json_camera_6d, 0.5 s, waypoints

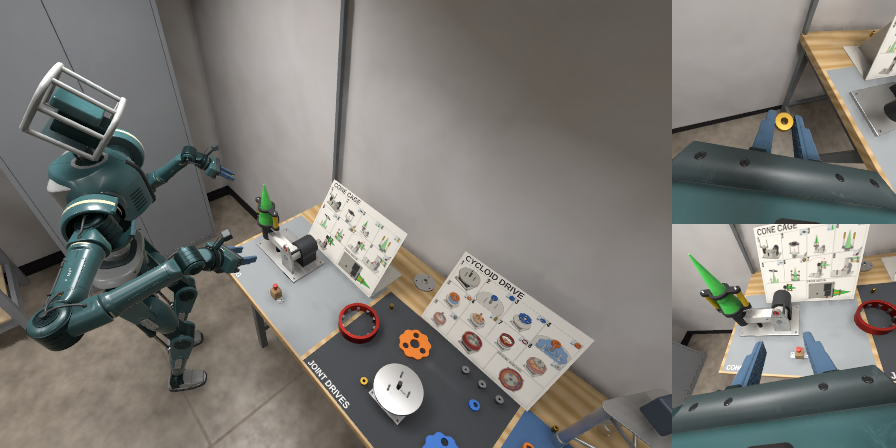R -283 96 1049, 45 0 89, 81 43 -41, 53. L -494 -226 1584, 71 37 60, 25 66 -70, 23. Base. Camera 1088, 5 -74 -67
{"right": {"position": [-0.283, 0.096, 1.049], "rotation": [0.381, -0.905, -0.192, 0.806, 0.426, -0.410], "gripper": 0.053}, "left": {"position": [-0.494, -0.226, 1.584], "rotation": [0.660, -0.648, -0.379, 0.249, 0.665, -0.704], "gripper": 0.023}, "base": [0.000, 0.000, 0.000]}

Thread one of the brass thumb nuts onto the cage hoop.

{"right": {"position": [-0.284, 0.095, 1.049], "rotation": [0.380, -0.905, -0.192, 0.806, 0.426, -0.411], "gripper": 0.053}, "left": {"position": [-0.494, -0.226, 1.584], "rotation": [0.660, -0.649, -0.379, 0.249, 0.665, -0.705], "gripper": 0.014}, "base": [0.000, -0.016, 0.038]}
